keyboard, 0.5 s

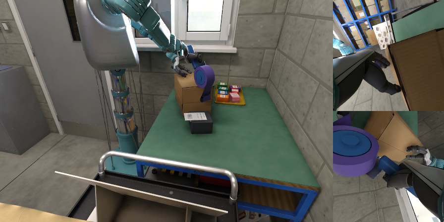R 190 228 986, 99 -2 15, -9 72 69, 0, tips 34 70 102, 20 34 93, 7 35 67. L 126 382 1170, 77 46 -44, 47 7 88, 70, tips 15 -4 124, 21 -89 126, 4 -90 125. Base. Camera 1409, -1 49 87, 100 3 0

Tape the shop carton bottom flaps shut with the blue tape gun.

R> d16 r8 s12 i5 e2 j1 L> x3 thumb -1 1 0
